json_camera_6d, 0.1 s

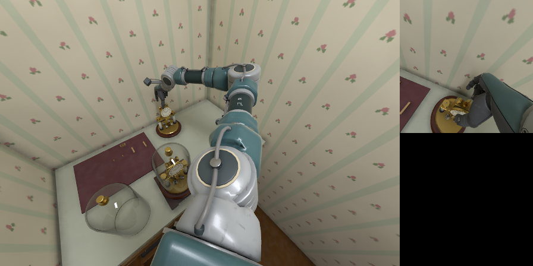R -230 -174 768, -18 72 67, -55 -64 54, 44, tips 15 6 124, 15 87 126, 7 43 75, -10 40 66, -22 39 59. Base. Head -73 49. Camera 701, 0 -66 -75
{"arm": {"position": [-0.230, -0.174, 0.768], "rotation": [-0.816, 0.270, -0.510, -0.548, -0.641, 0.537], "gripper": 0.044, "thumb": [0.015, 0.006, 0.124], "index": [0.015, 0.087, 0.126], "middle": [0.007, 0.043, 0.075], "ring": [-0.010, 0.040, 0.066], "little": [-0.022, 0.039, 0.059]}, "base": [0.000, 0.000, 0.000], "head": [-1.266, 0.850]}

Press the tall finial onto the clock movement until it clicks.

{"arm": {"position": [-0.233, -0.169, 0.764], "rotation": [-0.834, 0.251, -0.491, -0.522, -0.646, 0.556], "gripper": 0.044, "thumb": [0.015, 0.006, 0.124], "index": [0.015, 0.087, 0.125], "middle": [0.007, 0.043, 0.074], "ring": [-0.010, 0.040, 0.066], "little": [-0.021, 0.039, 0.059]}, "base": [0.000, 0.000, 0.000], "head": [-1.266, 0.850]}
